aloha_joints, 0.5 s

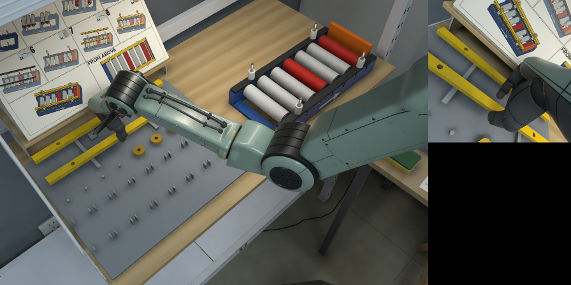R joints -58 28 70 -19 -66 23, 485 551 48, 5 -7 -100, 81 58 0, 16, tips 20 32 149, 20 81 150, 8 52 89, -14 48 80. Torso joints 790. Base. Camera -195 378 855, 60 -7 -80, -12 -99 -1
[-1.006, 0.493, 1.230, -0.324, -1.155, 0.403, 0.14, 0.020, 0.032, 0.149, 0.020, 0.081, 0.150, 0.008, 0.052, 0.089, -0.014, 0.048, 0.080, 0.790, 0.000, 0.000, 0.000]

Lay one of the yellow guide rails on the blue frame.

[-1.003, 0.491, 1.190, -0.326, -1.114, 0.415, 0.13, 0.020, 0.031, 0.149, 0.021, 0.081, 0.150, 0.008, 0.052, 0.089, -0.014, 0.048, 0.079, 0.790, 0.000, 0.000, 0.000]
